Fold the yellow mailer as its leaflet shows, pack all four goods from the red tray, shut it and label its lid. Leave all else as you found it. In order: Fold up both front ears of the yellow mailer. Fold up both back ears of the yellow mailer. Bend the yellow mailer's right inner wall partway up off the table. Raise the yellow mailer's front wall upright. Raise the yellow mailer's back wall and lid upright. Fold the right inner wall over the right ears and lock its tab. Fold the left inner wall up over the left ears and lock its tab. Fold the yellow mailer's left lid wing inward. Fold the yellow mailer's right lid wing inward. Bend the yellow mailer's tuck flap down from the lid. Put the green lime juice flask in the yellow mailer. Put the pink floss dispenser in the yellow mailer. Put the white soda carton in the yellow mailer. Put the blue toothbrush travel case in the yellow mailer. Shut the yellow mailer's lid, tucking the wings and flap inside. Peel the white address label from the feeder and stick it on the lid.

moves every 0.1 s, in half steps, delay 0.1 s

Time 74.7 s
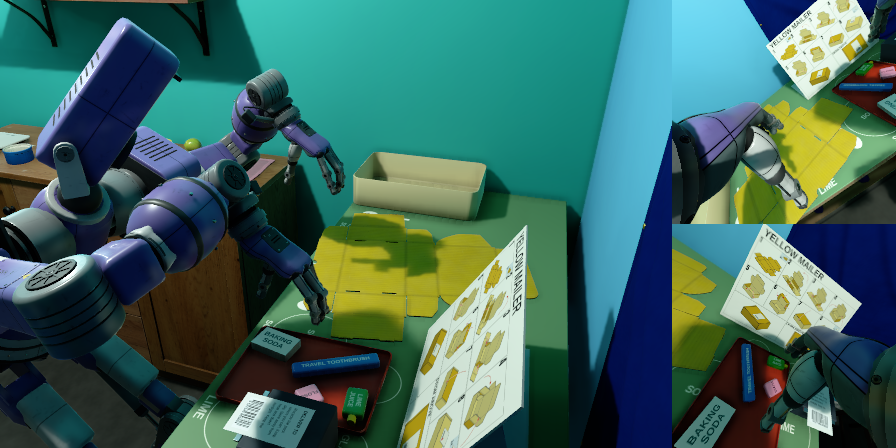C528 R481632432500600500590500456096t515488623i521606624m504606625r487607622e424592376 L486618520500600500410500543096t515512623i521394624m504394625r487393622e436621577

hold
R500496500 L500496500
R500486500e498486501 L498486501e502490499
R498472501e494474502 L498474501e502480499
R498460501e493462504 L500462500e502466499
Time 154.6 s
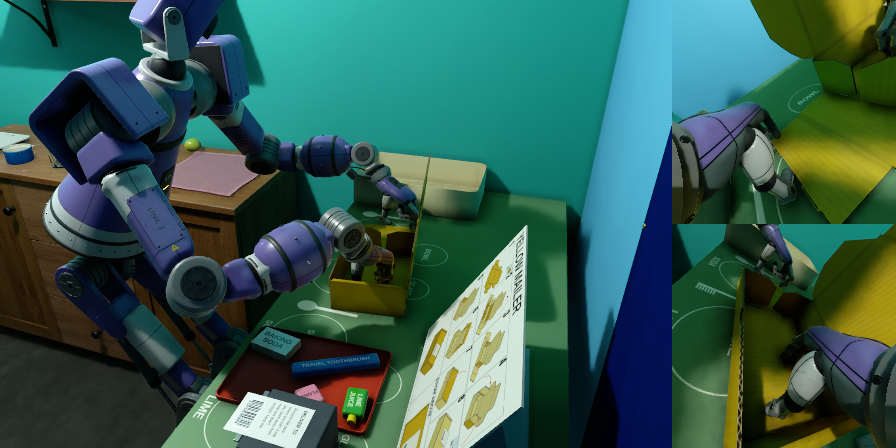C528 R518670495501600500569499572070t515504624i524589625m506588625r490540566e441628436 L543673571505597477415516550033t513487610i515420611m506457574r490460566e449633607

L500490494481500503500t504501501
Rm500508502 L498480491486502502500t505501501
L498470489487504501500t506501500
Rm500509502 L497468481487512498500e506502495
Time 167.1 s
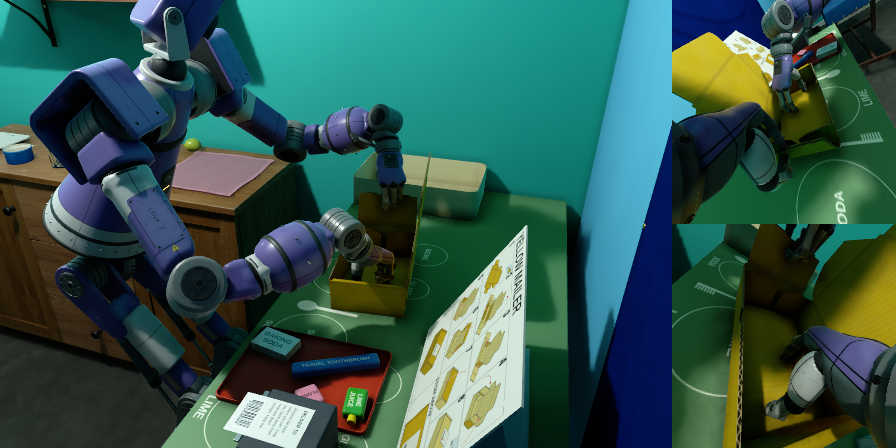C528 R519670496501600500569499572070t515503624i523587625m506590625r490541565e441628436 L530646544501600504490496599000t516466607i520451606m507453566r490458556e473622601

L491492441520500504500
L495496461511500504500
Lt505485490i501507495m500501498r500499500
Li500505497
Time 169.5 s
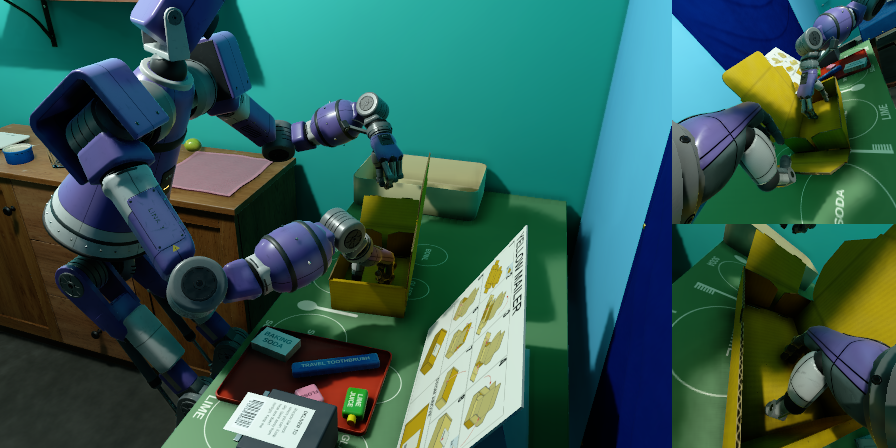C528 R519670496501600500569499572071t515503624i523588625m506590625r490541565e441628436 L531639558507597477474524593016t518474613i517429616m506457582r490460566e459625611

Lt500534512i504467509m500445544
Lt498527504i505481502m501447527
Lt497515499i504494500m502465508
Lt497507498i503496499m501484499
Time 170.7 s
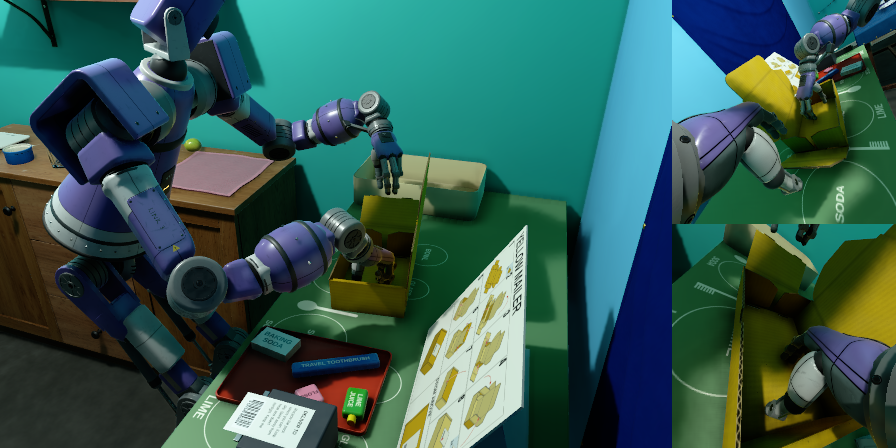C528 R519670496501600500569499572071t515503624i523588625m506590625r490541565e441628436 L531638561506596473478527594066t515492624i524411626m506411625r490460566e460624612

L505496514496508498500t500487500i500511500m500512500
L503496513494506500500t500489500i500511500m500512500
L503496513496506501500t500491500i500512500m500512500
L505498514497508500500t500499500i500502500m500501500
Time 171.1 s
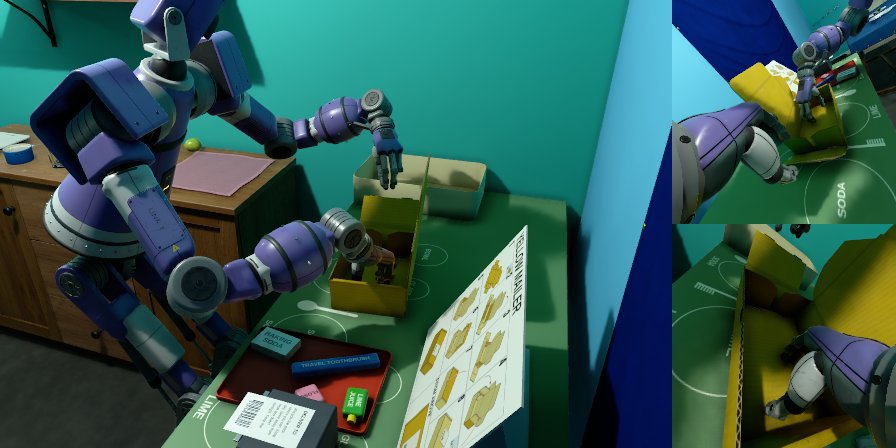C528 R519670496501600500569499572071t515503624i523588625m506590625r490541565e441628436 L532636564505595470484531594036t515477624i524426626m506427625r490460566e461623612

L505502512496508498500t501488497i499507498m500506498r500500498
L505506512494506500500t500498500i500505500m500504500r500500501
L505508512494506500500t500495499i500505499m500504499r500499500
L504510510496508501500t501485496i499510498m500508498r500499498
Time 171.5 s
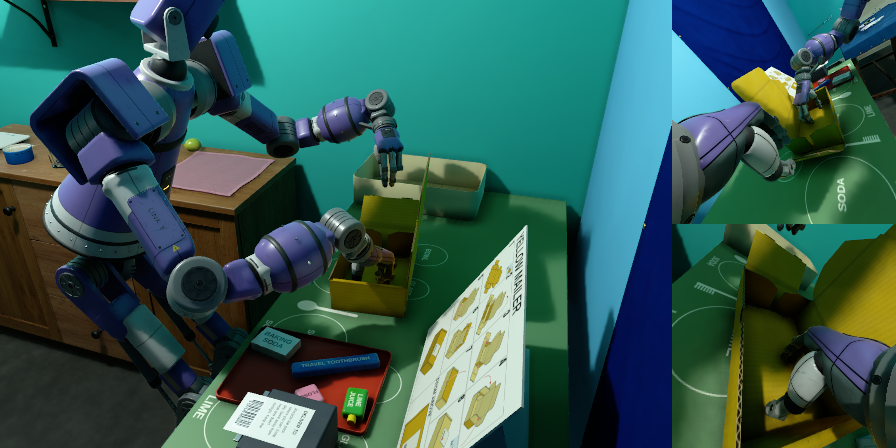C528 R519670496501600500569499572071t515503624i523588625m506590625r490541565e441628436 L532637567504594466489534593025t515472624i524432625m506432625r490460566e462622612

L504512510496508501500t500501500i500501500m500500501r500500501
L504516510496508498500t500495499i500503500m500503500r500500499
L502520509497506500500t499510503i501495502m500497502r500501502
L502522509496506501500m500498501r500500501
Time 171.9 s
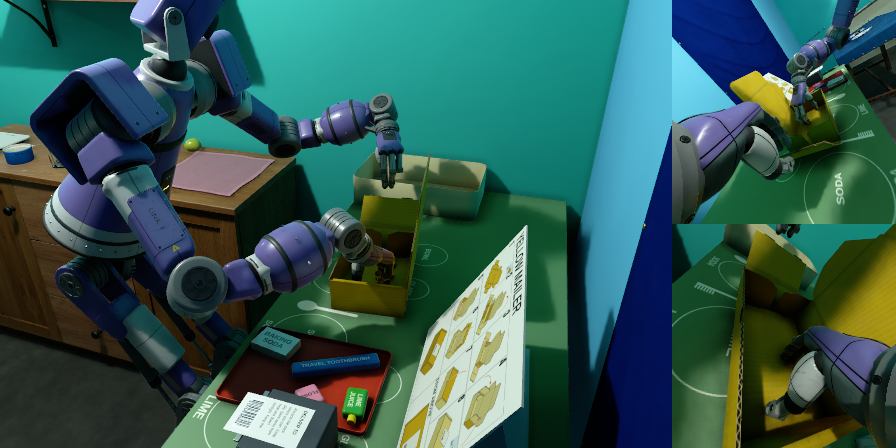C528 R519670496501600500569499572071t515503624i523588625m506590625r490541565e441628436 L532640569502593463494537593017t515467623i523436625m506435625r490460565e463622611

L502522509496506501500
L502522509497506500500i500499500
L502522509497506500500
L502520509497506500500
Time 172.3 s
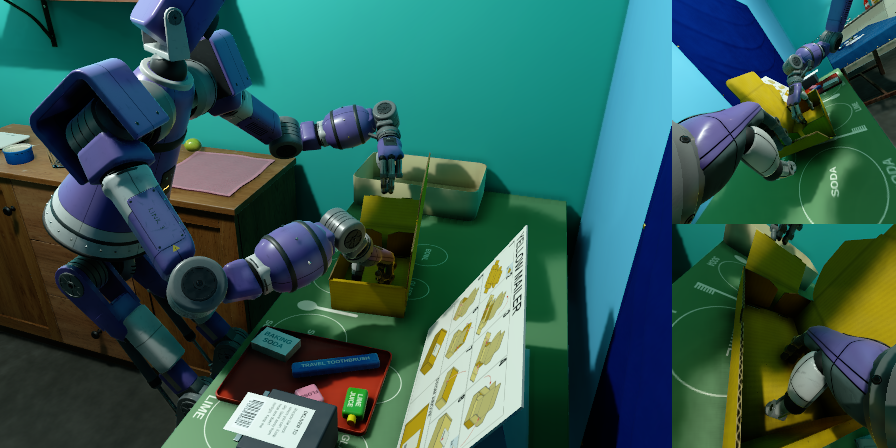C528 R519670495501600500569499572071t515503624i523588625m506590625r490541565e441628436 L533645571501592460498540592026t515474625i524433626m506433625r490460566e464622610

L504518507497506500500
L502514506
L502512506500502500500
L503508503500502500500
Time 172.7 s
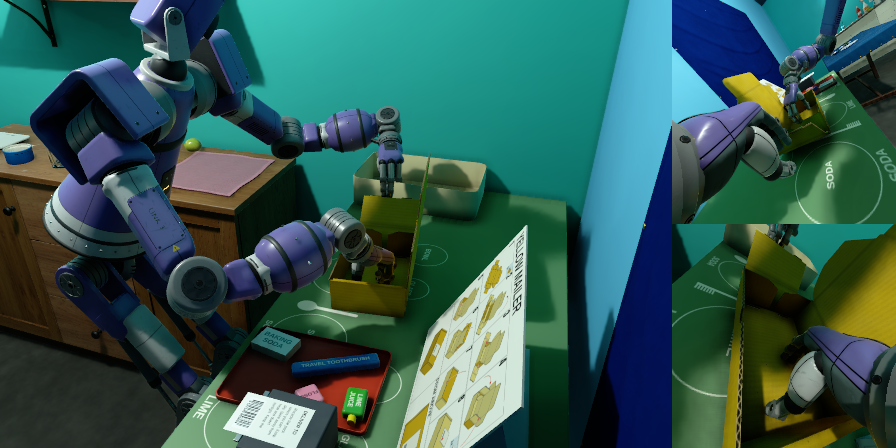C528 R519670496501600500569499572071t515503624i523588625m506590625r490541565e441628436 L533648572499591459501541591026t515474625i524433626m506433625r490460566e466622609

hold
hold
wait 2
L497504479
L491504457498502501500
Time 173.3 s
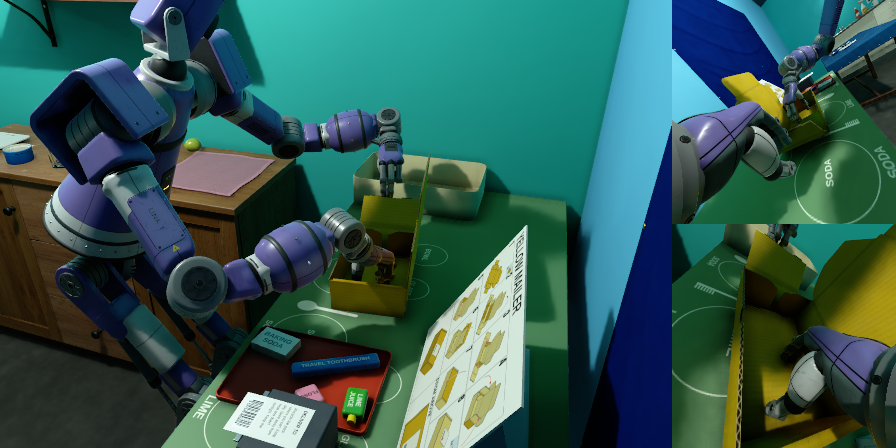C528 R519670496501600500569499572071t515503624i523588625m506590625r490541565e441628436 L533648572499591459502541591026t515474625i524433626m506433625r490460566e466622609

L489492445497506500500
L488480441496508501500
L487480437496508501500
L489486435493508501500
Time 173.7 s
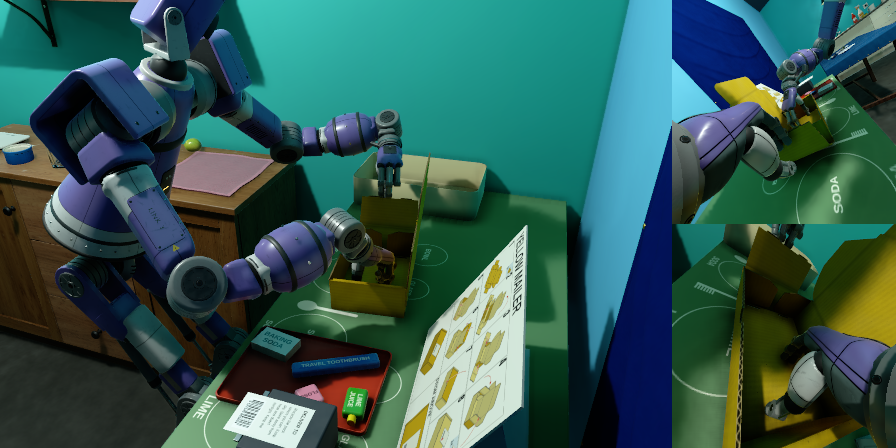C528 R519670496501600500569499572071t515503624i523588625m506590625r490541565e441628436 L530645560497590456505544590026t515474625i524433626m506433625r490460566e466625605

L491494441491508502500
L489500445491510502500m501500500
L491504450490510501500
L492508451490510501500
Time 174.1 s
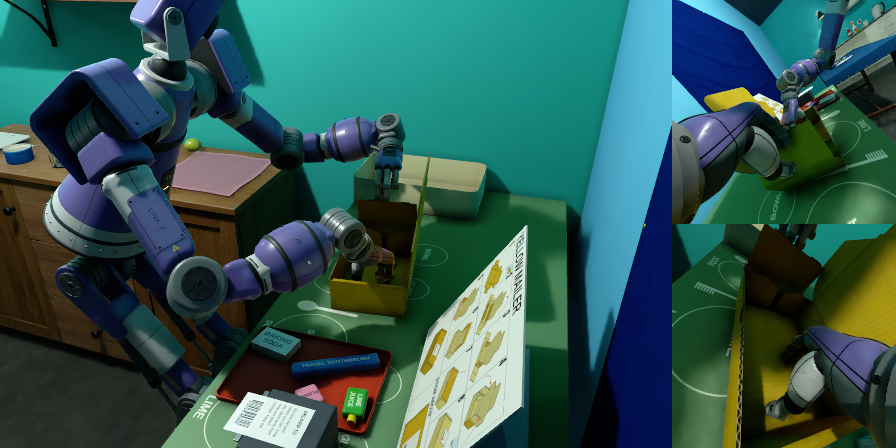C528 R519670496501600500569499572071t515503624i523588625m506590625r490541565e442628436 L528643548494587451511549586026t515474625i524433626m507432625r490460566e467628600

L494514454489510502500
L496520459489510502500
L496532469491506502500
L497542481494502502500
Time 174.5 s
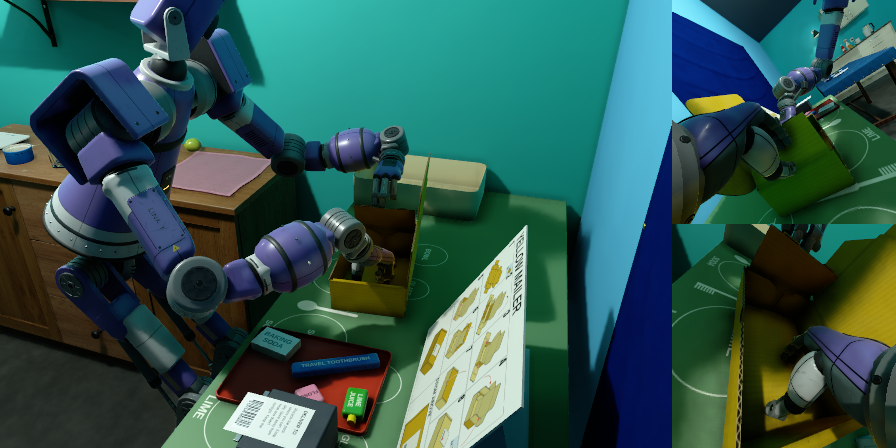C528 R519670496501600500569499572071t515503624i523588625m506590625r490541565e441628436 L526646538489582444516557581026t515474625i524433626m507433625r490460566e468630594

L499546487500500500500m499500500
L501542489507500499500
L502540493514498498500i500502499
L502538496519498497500
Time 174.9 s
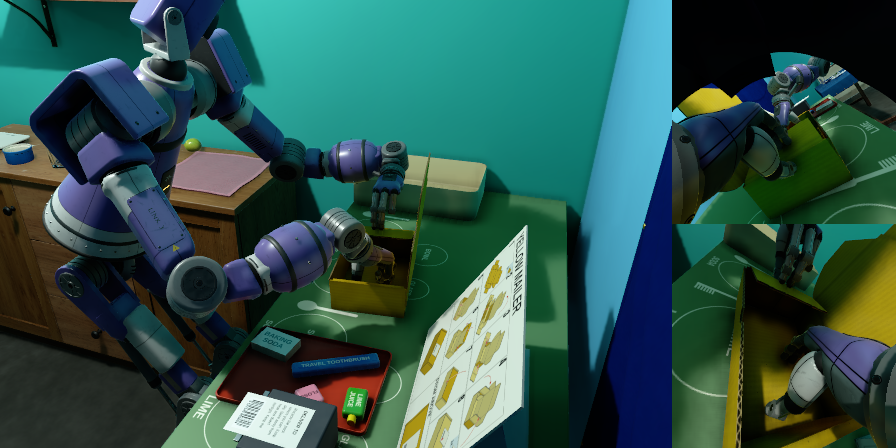C528 R519670495501600500570499572071t515504624i523588625m506590625r490541565e441628436 L526654536489583445516556581027t515474625i524432626m506431625r490460566e467632592

L502538496524500495500m500503500
L502532496527500495500
L502522499
L501512502507500499500i499502500
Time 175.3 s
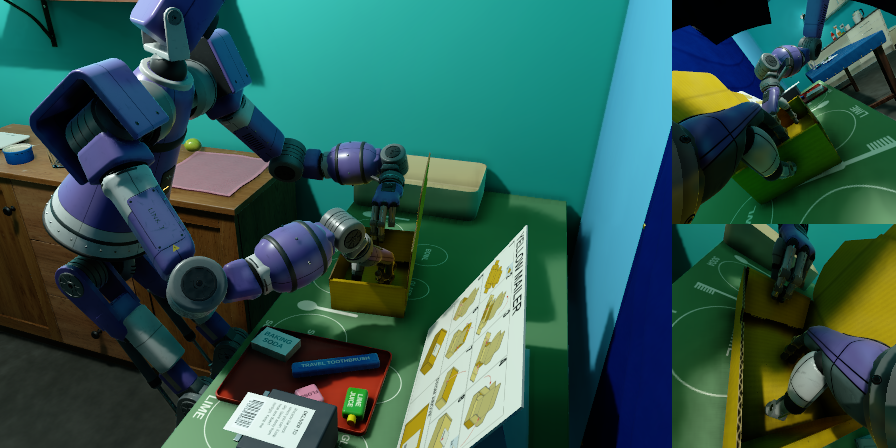C528 R519670495501600500569499572071t515504624i523588625m506590625r490541565e442628436 L526661535492591459518542589028t515474625i524431625m506431626r490460566e467632592

Lm500503499
Lm500504499
L501504502503498500500t501494499i500503500
L501506502509498498500t502482495i499508498m500509497r500500497
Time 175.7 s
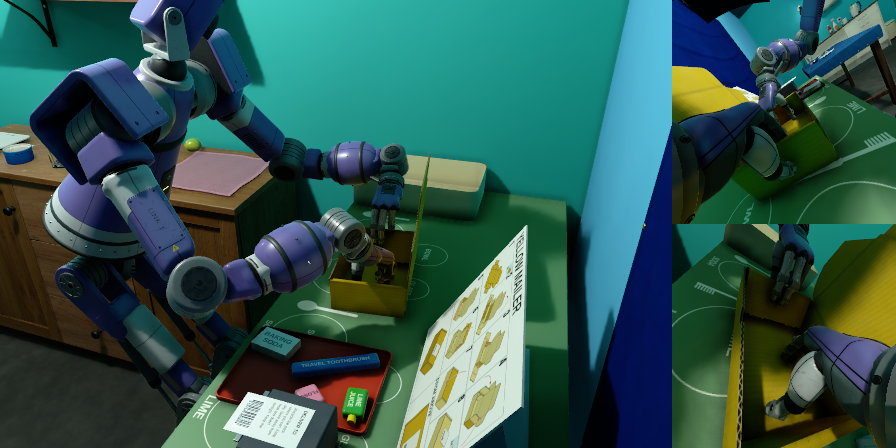C528 R519670495501600500569499572071t515504624i523588625m506590625r490541565e442628436 L526661535492591460518541590027t515474625i523432625m506432625r490460566e467632592

L501506502514500498500t503471490i499514496m499514495
L500504500517500498500t503469488i498514495m499515494r500500497
L500500494519500497500t504472488i499512496m499512495r500500497
L500502494517500495500m500513495r500500497
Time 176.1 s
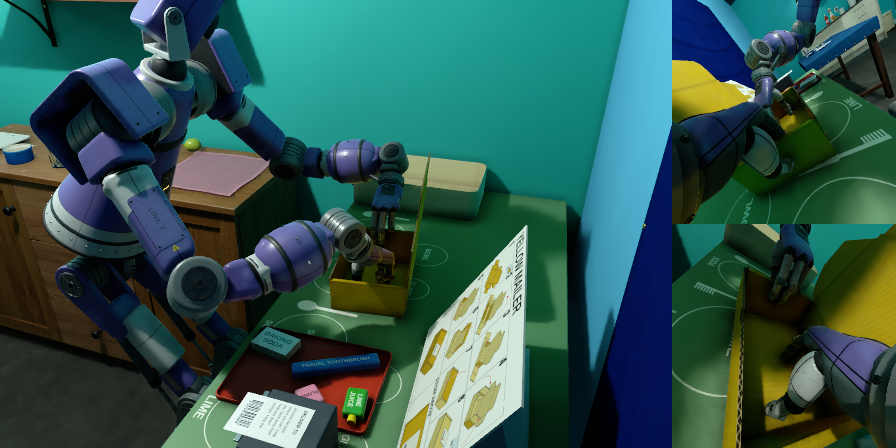C528 R519670496501600500569499572071t515503624i523588625m506590625r490541565e441628436 L526662536494595470518531593015t514467623i523438624m506437624r490460563e468631593

L499502496517500495500t504472488m500512496r500500497
L500504497519500497500r500499497
L500506497519500497500m499511496
L500506497519500497500r500499497
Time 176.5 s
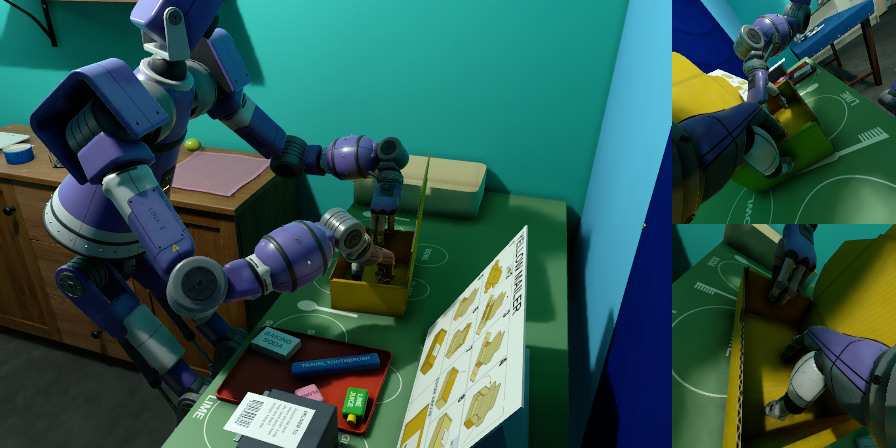C528 R519670496501600500569499572071t515503624i523588625m506590625r490541565e441628436 L526662535497598482519518596014t515468624i524439624m507438623r490459559e469630593

L499508498514498498500
L500508503497498503500
L501508507477500507500t504470486i498509497m499509497r500499499
L502508509467500508500
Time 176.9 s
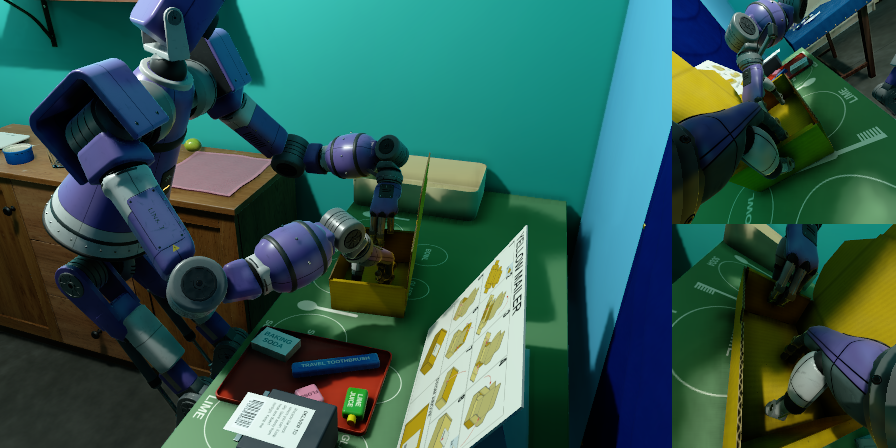C528 R519670495501600500569499572071t515504624i523588625m506590625r490541565e442628436 L526662535497599484519517597014t515468624i524439623m506439623r490458556e469630593

L504506510464500508500
L502506509464500508500t504472488i499511497m500511496
L502508509464500508500t503474489i499513496m500513495
L502508509464500508500
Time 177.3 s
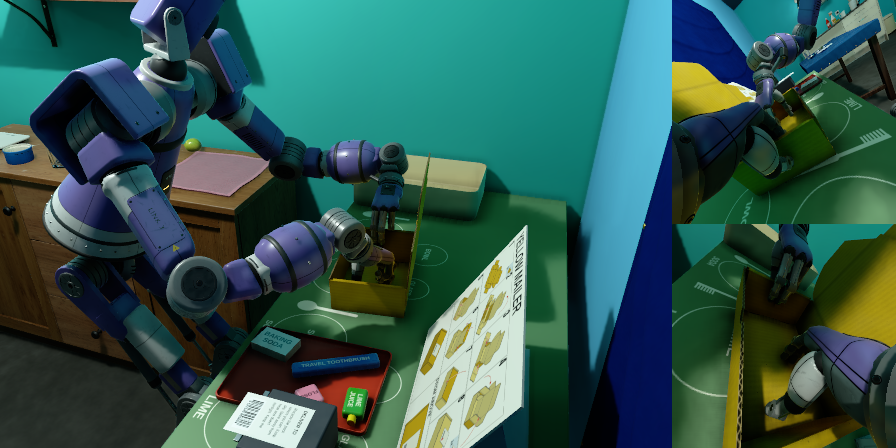C528 R519670496501600500569499572071t515503624i523588625m506590625r490541565e441628436 L526662536492591458518542589014t515465623i524436625m506436625r490457556e467632592

L502508506466500506500i498515495m499515493
L500506503476500505500
L500504500487500503500t503478491i497517494m499517492
hold
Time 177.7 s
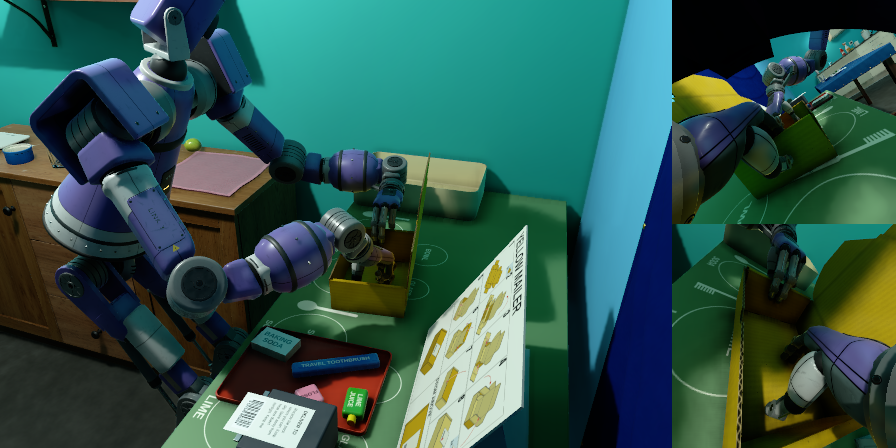C528 R519670496501600500569499572071t515503624i523588625m506590625r490541565e441628436 L526663537489580441515560579014t515463622i524434626m506434626r490457556e467632590

hold
L499502496511500498500t502484494i498513495m499514494
L499500493524500497500t501494498i500505498m500505498
L498500491530500495500t500501500i500499500m500499500
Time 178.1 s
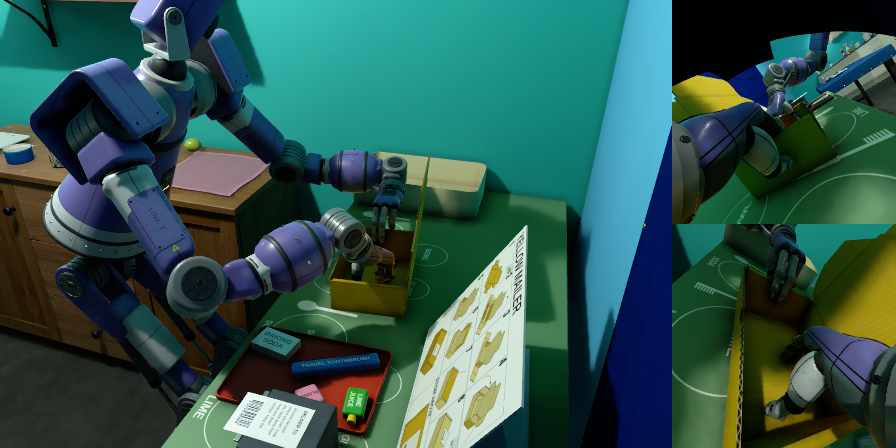C528 R519670496501600500569499572071t515503624i523588625m506590625r490541565e441628436 L526663537490584446516555582014t515464622i523435625m507434626r490457556e467632591

L499500490530500495500
L499502490530500495500
L501502492532500494500
L501500492532500494500
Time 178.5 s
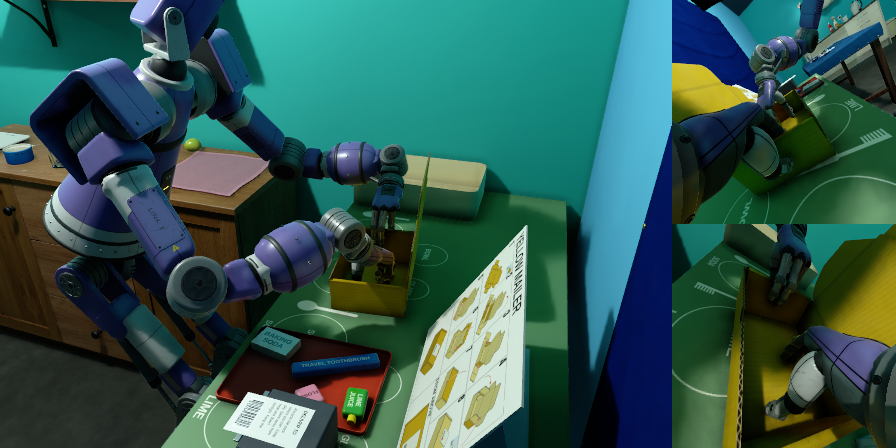C528 R519670496501600500569499572071t515503624i523588625m506590625r490541565e441628436 L526663536493594466518534592020t514467622i523433626m507432626r490457556e468631593

L499500493530500495500
L500502494520500496500t500496499
hold
Lt501495499
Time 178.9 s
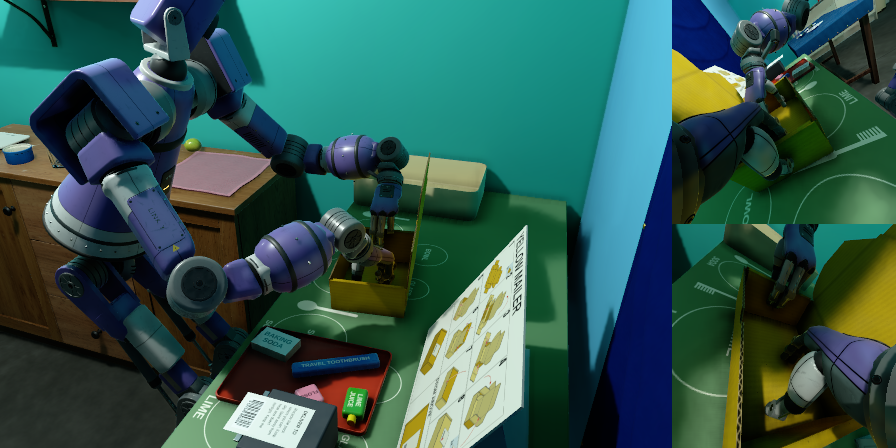C528 R519670496501600500569499572071t515503624i523588625m506590625r490541565e442628436 L526663536497599484519517597020t514468623i523433626m507432626r490457556e469629594

Lt501494499
Lt501499500i500504499m499505498r500503510
L502502499503500500500t502488497i499510498m499511496r500502508
L502502499506500500500t503477491i498515495m499516493r500500503
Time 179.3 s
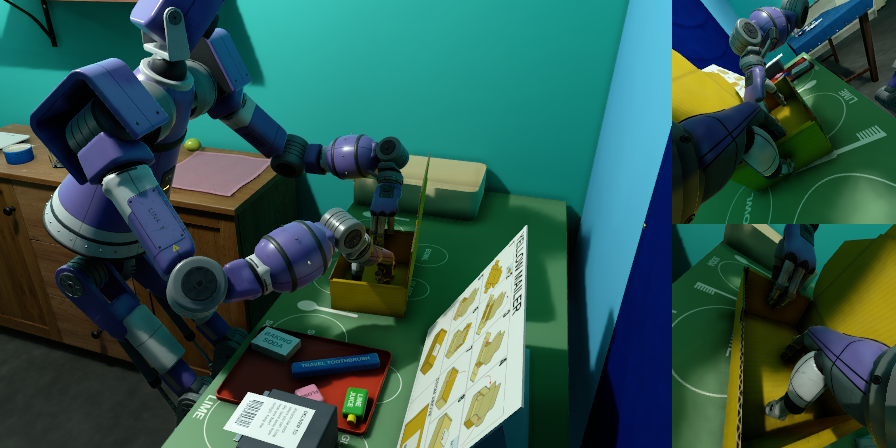C528 R519670496501600500569499572071t515503624i523588625m506590625r490541565e441628436 L526663536497599484519516597017t515467623i523435625m506435625r490460563e469629594

L500502497506500500500t504473489i498514495m499514494r500500497
L500502497506500500500t504472488i498514495m499514494r500500497
L500502497504500499500i499512496r500500497
L500502497504500499500m500513495r500499497
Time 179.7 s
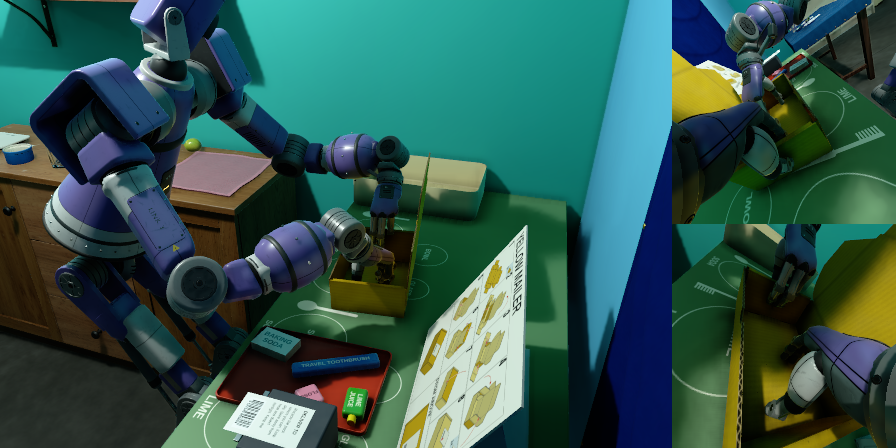C528 R519670496501600500569499572071t515503624i523588625m506590625r490541565e441628436 L526663536498599488519512597014t514467623i523438624m506437624r490459560e470629594

L500504497507500499500
L500504497504500499500
L501502502489500502500m499512495r500499498
L502502506471500507500
